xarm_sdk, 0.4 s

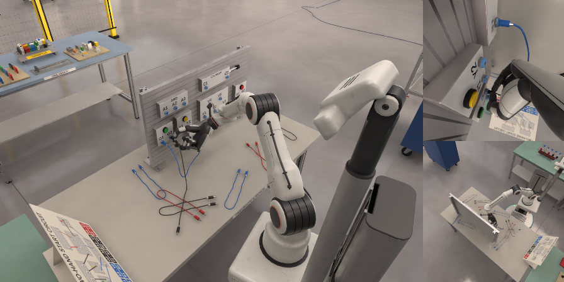R 716 -229 185, 68 73 9, 0 12 -99, 0, tips 25 53 155, 26 79 158, 10 64 89, -14 61 79, -31 59 72. Base. Camera -31 654 1093, 40 -67 -63, -85 -52 1
arm.set_servo_cartesian([715.9, -229.4, 185.3, -84.8, 4.6, -42.3])
arm.set_gripper_position(0)
arm.move_thumb(24.6, 52.9, 154.8)
arm.move_index(25.7, 79.1, 157.7)
arm.move_middle(9.5, 64.0, 88.8)
arm.move_ring(-14.4, 61.5, 79.5)
arm.move_little(-31.2, 59.2, 72.2)
base.move(0.0, 0.0, 0.0)

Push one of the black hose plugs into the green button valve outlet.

arm.set_servo_cartesian([715.0, -229.8, 185.2, -84.8, 4.7, -42.4])
arm.move_thumb(24.7, 50.5, 155.0)
arm.move_index(25.8, 80.6, 157.7)
arm.move_middle(9.5, 64.0, 89.6)
arm.move_ring(-14.7, 61.6, 79.3)
arm.move_little(-31.4, 59.7, 72.4)
base.move(-0.3, 0.0, 0.0)
